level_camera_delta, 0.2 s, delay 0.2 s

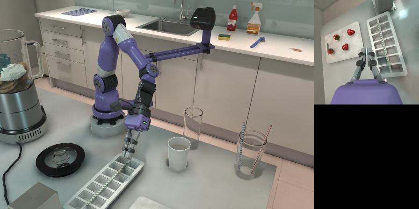R -73 513 613, -25 71 -66, -75 29 60, 2. Camera 649, 1 49 87, 100 -2 0

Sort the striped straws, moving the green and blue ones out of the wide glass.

R458542493497490531520
